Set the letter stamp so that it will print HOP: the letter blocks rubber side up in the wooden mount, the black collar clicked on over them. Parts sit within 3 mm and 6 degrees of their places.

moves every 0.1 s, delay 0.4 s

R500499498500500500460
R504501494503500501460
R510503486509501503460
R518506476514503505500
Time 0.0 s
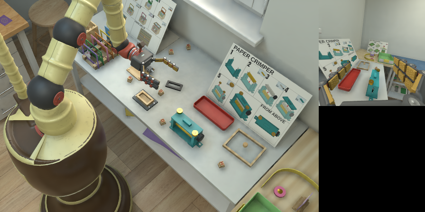C556 R506816498578507437440479423132e443707525

R525509467516503507460
R528511463517504508460
R529511462518505509460
R529510463518506508460
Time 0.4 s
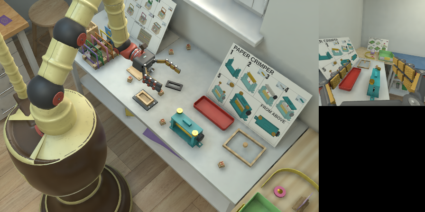C556 R509817495577514437439484422126e444705523

R529510463518506508460
R528511463517506508460
R529511462517507509460
R530512462516508509461
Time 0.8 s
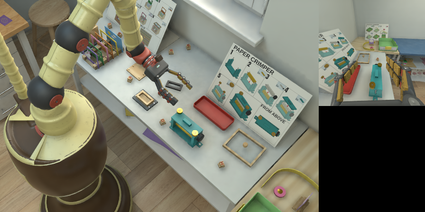C556 R521822480570537439435496424092e453696506

R530512462516509509500
R529514463515509509500
R528515464515509509500
R527517464514510509500
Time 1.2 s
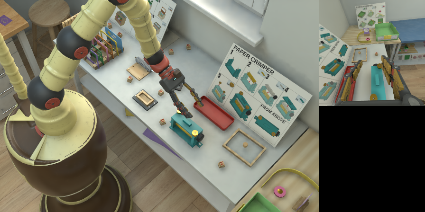C556 R534828464558559444428506431060e461689487

R528518465514511509500
R527521466513511509500
R526523467512511509500
R523525470511511509500
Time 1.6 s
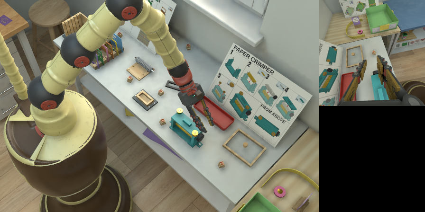C556 R546835449541578452418510444034e469688469

R520525474510510509500
R515523481509509508500
R509520487507507506500
R505512493504504503500
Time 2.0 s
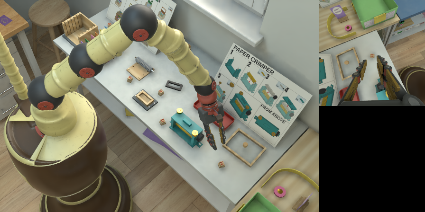C556 R558845434523590463408507461034e479696455

hold
R499498501500500500500
R498497501
R499498500500500500494
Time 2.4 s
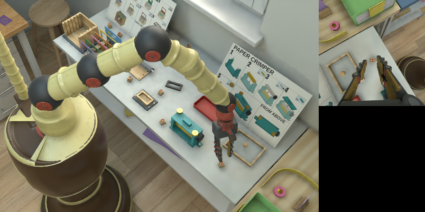C556 R565855427508596472404500473034e489708446

R498504500
R495512500
R494519501499500499500
R496520501
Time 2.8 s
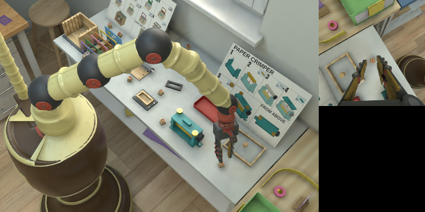C556 R565856426507596472404500473034e490709445

R498518501
R499515500
R499512500
R498509500
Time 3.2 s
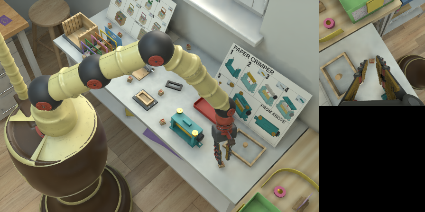C556 R564862427508596472404500473028e492712445

R499503500
hold
hold
R499498500500500500472
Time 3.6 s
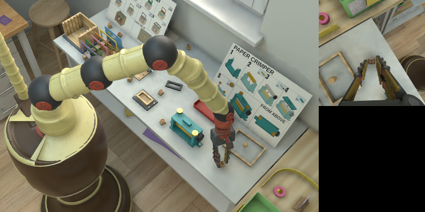C556 R564869427508596472404500473028e495718445

hold
hold
hold
hold
hold
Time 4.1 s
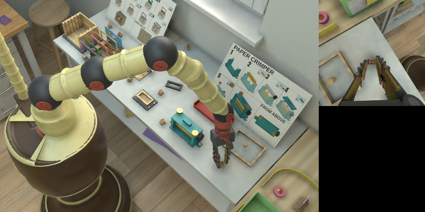C556 R564870426508596472404500473028e495718445

hold
hold
R498495501
R498483501
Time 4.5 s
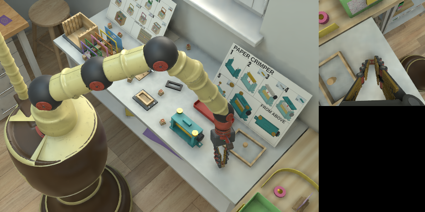C556 R564870426508596472404500473018e495719445

R497470502
R491460508500499500500
R482458516500497501500
R476457523500495500500
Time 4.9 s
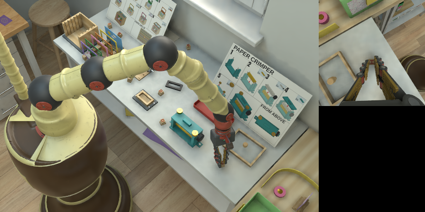C556 R563869427508596472404500473017e495718445

R471459528500494501500
R467463532500494501500
R464468535500494501500
R462473537500494501500
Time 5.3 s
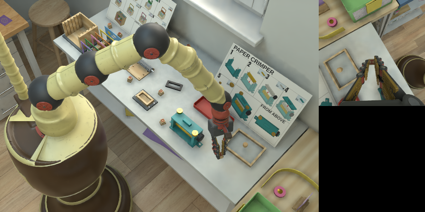C556 R559853431509596472404501470017e488706447

R461477539500494501500
R460483540501494501500
R458488541501494501500
R458493541500494501500
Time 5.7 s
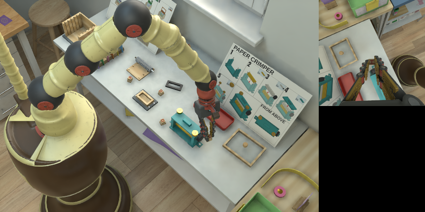C556 R546839445512595473408501462017e475691454

R458497542500494501500
R458502542501494501500
R458507541501494501500
R458512540501494501500
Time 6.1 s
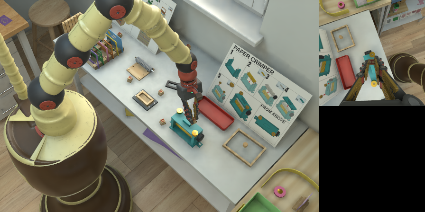C556 R529832462515595474411501454017e462681462

R459516540501494501500
R461520539501494501500
R462524537500493501500
R463528536501493500500
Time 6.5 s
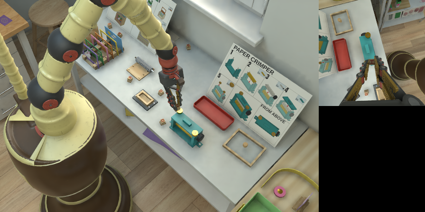C556 R512834479516595475416500446017e453677472

R464530535501494500500
R467530532501494501500
R471528528501495501500
R477523521501496501500
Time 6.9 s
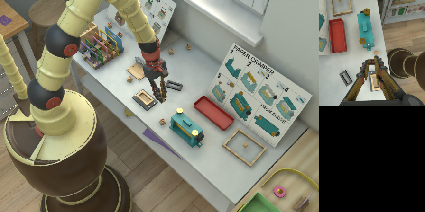C556 R498841494518595476420500440017e450680484

R483517514501497501500
R491508507
R497502501501499500500
hold
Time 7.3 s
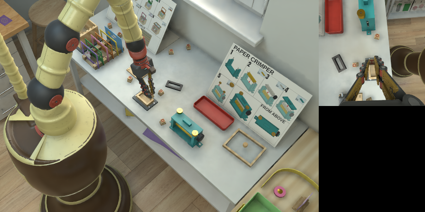C556 R484855509520595477426500433017e448688499

hold
R500503497
R499508495
R499509496
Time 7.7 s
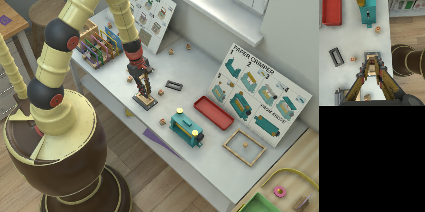C556 R481859512520596478428500431017e447692504

R500507498
R500506498
R500506498
R500505498
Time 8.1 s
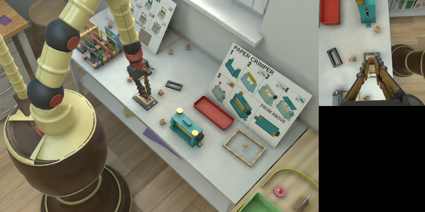C556 R480861511520596479428500431017e448693505

R501505497
R501504497
R501503498
hold
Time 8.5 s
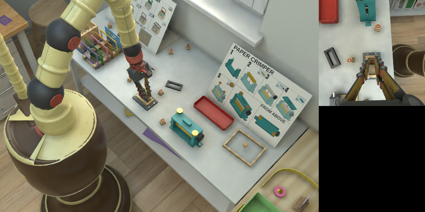C556 R481864511520596479428500431017e449696506

hold
R500500499501500500510
R500500499501500500509
hold
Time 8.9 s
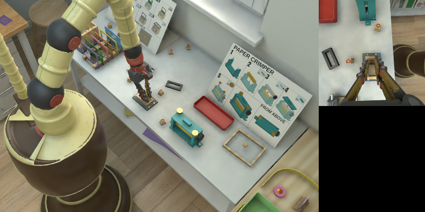C556 R481866510520596478428500431017e450698507

hold
hold
hold
R499492498500500500508
R499480498
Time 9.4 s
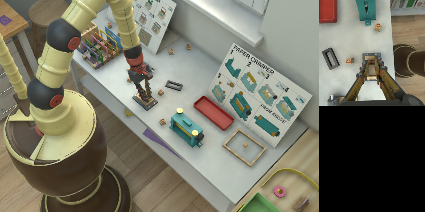C556 R481866510520596479428500431019e450698506

R504473491500503499500
R512475477500507500500
R521483464500511500500
R527491456500514500500
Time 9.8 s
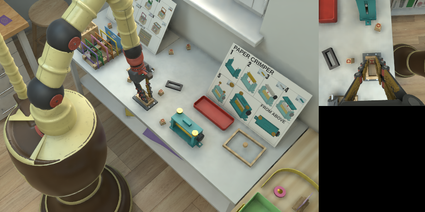C556 R481866510520596479428500431026e450697506

R529501454500516500500
R528509455500516500500
R523515463499514500500
R515516475499511499500
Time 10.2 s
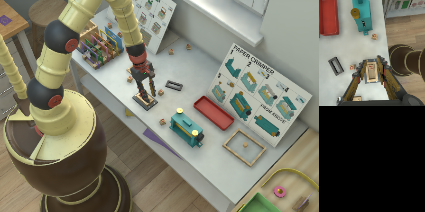C556 R486856503518596478422500438034e451689497

R508513487499506499500
R502506494
R500500499500501499500
hold
